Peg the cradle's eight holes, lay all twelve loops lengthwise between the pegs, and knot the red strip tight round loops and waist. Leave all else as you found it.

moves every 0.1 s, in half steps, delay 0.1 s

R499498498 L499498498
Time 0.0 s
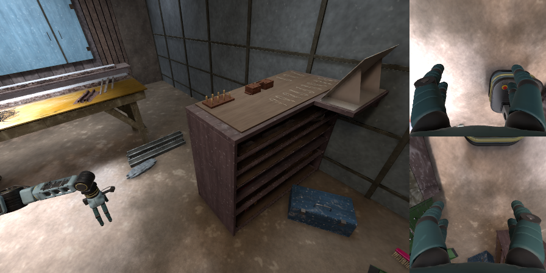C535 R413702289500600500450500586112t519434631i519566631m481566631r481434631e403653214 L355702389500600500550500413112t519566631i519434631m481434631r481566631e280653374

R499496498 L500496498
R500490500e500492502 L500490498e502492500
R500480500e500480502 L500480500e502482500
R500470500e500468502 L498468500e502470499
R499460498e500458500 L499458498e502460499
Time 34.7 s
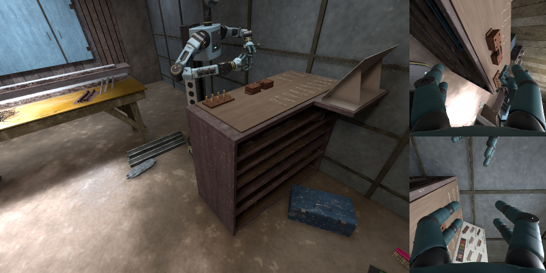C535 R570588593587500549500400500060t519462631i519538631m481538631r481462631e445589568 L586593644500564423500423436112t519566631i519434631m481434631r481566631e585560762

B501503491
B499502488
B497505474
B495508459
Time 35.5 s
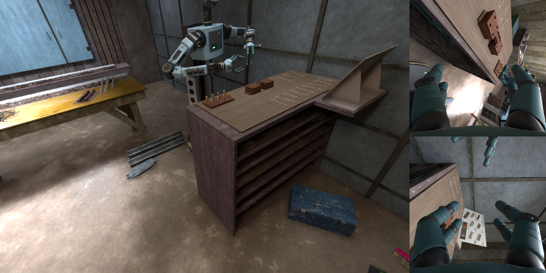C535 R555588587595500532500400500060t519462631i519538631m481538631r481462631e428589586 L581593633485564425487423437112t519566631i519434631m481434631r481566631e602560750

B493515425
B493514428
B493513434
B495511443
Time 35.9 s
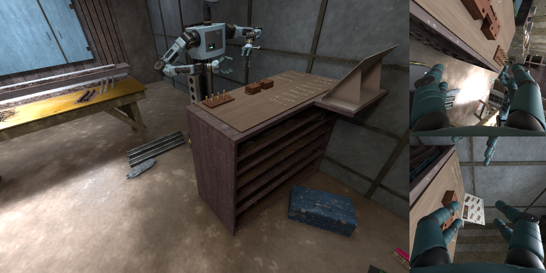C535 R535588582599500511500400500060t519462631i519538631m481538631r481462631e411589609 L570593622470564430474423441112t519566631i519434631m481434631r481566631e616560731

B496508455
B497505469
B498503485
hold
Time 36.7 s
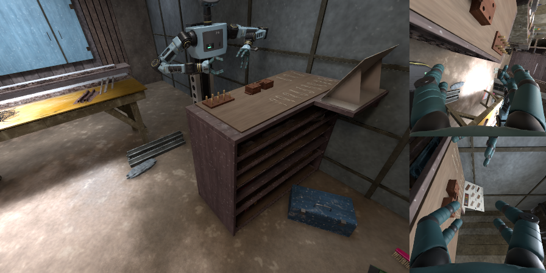C535 R522588582600500496500400500060t519462631i519538631m481538631r481462631e403589626 L563593616460564435466423445112t519566631i519434631m481434631r481566631e624560718

hold
R499504502 L499506502
R499514502e501514498 L499514502e500516500
R499526502e501526498 L499526502e500528500
R499536502e499538497 L499534502e500540500
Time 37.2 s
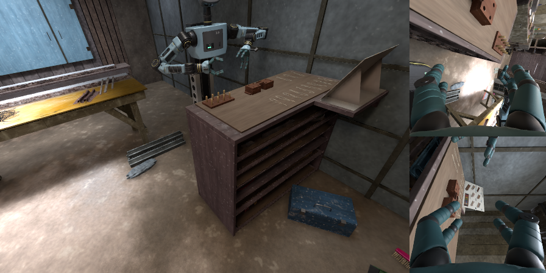C535 R522589582600500496500400500060t519462631i519538631m481538631r481462631e403590626 L562594616460564435466423445112t519566631i519434631m481434631r481566631e624561718

R499544502e500546500 L499544502e500544500
R499554502e503554502 L499554502e500550500
R499560502e504558505 L499560502e500554500
R499556502e502556501 L499556502e500554500
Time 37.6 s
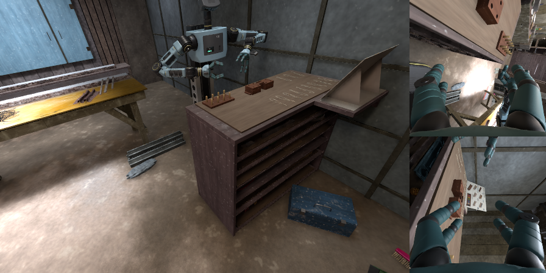C535 R522597582600500496500400500060t519462631i519538631m481538631r481462631e403598626 L562602616460564435466423445112t519566631i519434631m481434631r481566631e624568718

R499554502e500554500 L499554502e500554500
R499552502e499552497 L499552502e500552500
R499552502e501552498 L499552502e500552500
R501552503e500552500 L501552503e500552500
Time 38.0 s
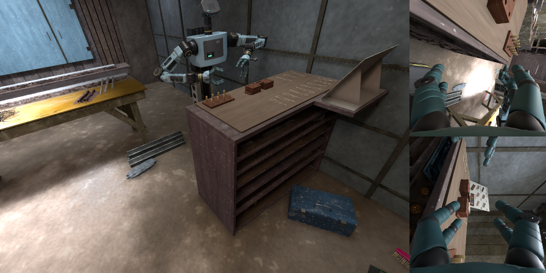C535 R522607582600500496500400500060t519462631i519538631m481538631r481462631e403607627 L562612616460564435466423445112t519566631i519434631m481434631r481566631e624578718

R501550503e500550500 L501550503e500552500
R499548502e498548499 L499548502e500550500
R499548502e500550500 L499548502e501550498
R499548502e500550500 L499548502e501550498
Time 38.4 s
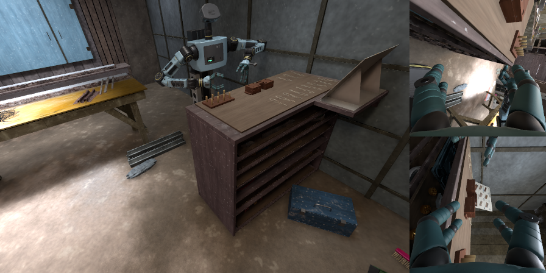C535 R522616582600500496500400500060t519462631i519538631m481538631r481462631e403616627 L563621616460564435466423445112t519566631i519434631m481434631r481566631e624587718

R499548502e500550500 L499548502e500550500
R499550502e500550500 L499550502e500550500
R499548502e500550500 L499548502e500550500
R499548502e499548497 L499548502e500550500
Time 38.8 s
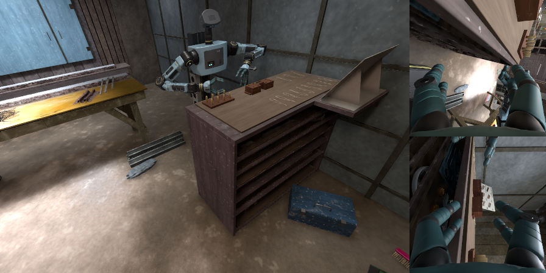C535 R522625582600500496500400500060t519462631i519538631m481538631r481462631e403625627 L562630616460564435466423445112t519566631i519434631m481434631r481566631e624596718

R499548502e499550497 L499548502e500550500
R499550502e499552497 L499550502e500552500
R499554502e500554500 L499554502e500554500
R499552502e500552500 L499552502e500554500
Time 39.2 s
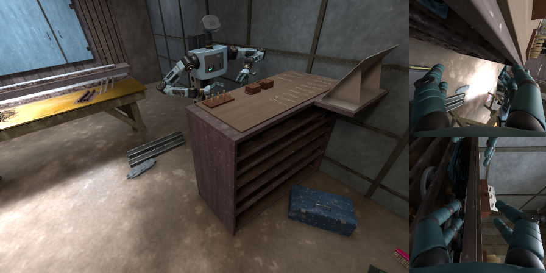C535 R522633582600500496500400500060t519462631i519538631m481538631r481462631e403634627 L562639616460564435466423445112t519566631i519434631m481434631r481566631e624604718

R499552502e500552500 L499552502e500552500
R499550502e501552498 L500550500e500552500
R501550503e501552498 L500550500e500552500
R501548503e501550498 L500548500e500550500
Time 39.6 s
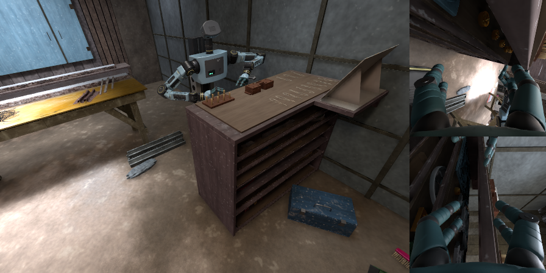C535 R522643582600500496500400500060t519462631i519538631m481538631r481462631e403643627 L562648616460564435466423445112t519566631i519434631m481434631r481566631e624614718

R499548502e501550498 L501548503e500550500
R499544502e498548496 L501544503e500550500
R499538502e495544492 L499538502e500548500
R499526502e497532493 L499528502e501536498
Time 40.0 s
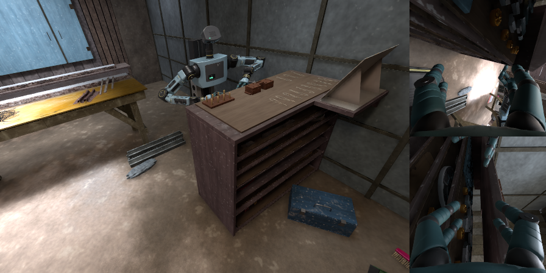C535 R522651582600500496500400500060t519462631i519538631m481538631r481462631e403652627 L563657616460564435466423445112t519566631i519434631m481434631r481566631e624623718

R500516500 L499516502
hold
hold
hold
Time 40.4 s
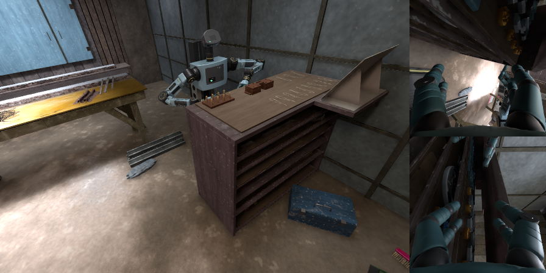C535 R522655582600500496500400500060t519462631i519538631m481538631r481462631e403656626 L562660616460564435466423446112t519566631i519434631m481434631r481566631e624627718

R499500502
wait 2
R499502502 L499502502
R499508502e500508500 L499508502e500510500
R499518502e500518500 L499518502e500520500
R499528502e499530497 L499528502e501532498
